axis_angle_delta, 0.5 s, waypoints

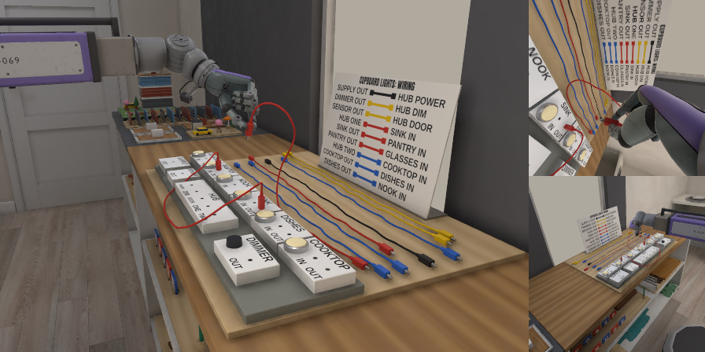R 663 -200 1050, -16 -75 -65, 98 -19 -3, 0, tips 15 40 121, 18 61 122, 7 32 70, -8 29 64, -17 31 57. Base. Camera 224 -963 1212, 51 81 -30, 84 -54 -1

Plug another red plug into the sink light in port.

position: -1.6 -4.0 -10.3; rotation: -0.98 0.18 0.12 9.6; thumb: 0.4 1.5 -0.6; index: 0.1 -1.5 -0.4; middle: 0.0 0.0 0.0; ring: 0.0 0.0 -0.2; little: 0.1 0.0 0.1
base: 0.0 0.0 0.0
